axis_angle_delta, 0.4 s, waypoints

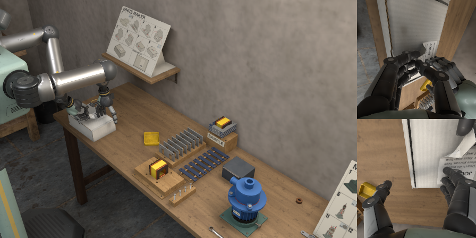R 540 -105 900, 0 -9 -100, 0 100 -9, 110, tips 0 -65 145, 23 63 146, 0 63 146, -23 63 146. L 451 -17 915, 58 1 -82, 82 0 58, 0, tips 0 5 145, 23 -2 144, 0 -8 147, -23 -1 146. Base. Camera -492 -1600 2160, 60 55 -58, 69 -73 2

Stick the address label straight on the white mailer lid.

right position: -0.2 0.0 -0.8; rotation: -0.80 0.56 0.19 0.5; gripper: 11.0; thumb: 0.0 0.0 -0.1; index: 0.0 0.0 0.0; middle: 0.0 0.0 0.0; ring: 0.0 0.0 0.0
left position: 0.0 0.0 0.0; rotation: 0.71 0.68 -0.15 0.1; gripper: 0.0; thumb: 0.0 -0.4 -0.2; index: 0.0 0.0 0.0; middle: 0.0 1.1 -0.5; ring: 0.0 0.0 0.0
base: 0.0 0.0 0.0
